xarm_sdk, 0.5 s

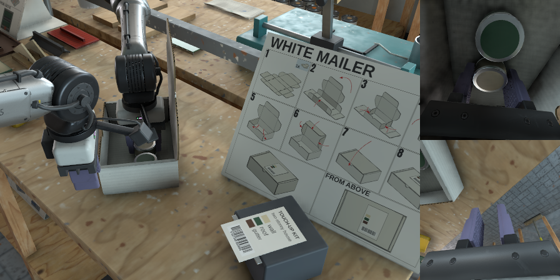R 391 -262 133, -2 8 -100, 27 -96 -8, 24. L 422 -46 30, 0 0 -100, -97 -26 0, 47. Base. Camera 660 -738 604, -11 78 -62, 99 13 0
right.set_servo_cartesian([391.1, -262.1, 132.6, -175.1, 0.0, 16.0])
right.set_gripper_position(220)
left.set_servo_cartesian([422.1, -46.1, 30.2, 179.9, 0.2, -74.8])
left.set_gripper_position(421)
base.move(0.0, 0.0, 0.0)

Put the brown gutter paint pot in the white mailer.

right.set_servo_cartesian([391.5, -262.1, 132.7, -175.1, -0.1, 16.0])
left.set_servo_cartesian([422.1, -46.1, 30.2, 180.0, 0.1, -74.8])
left.set_gripper_position(538)
base.move(0.1, -0.1, 0.0)
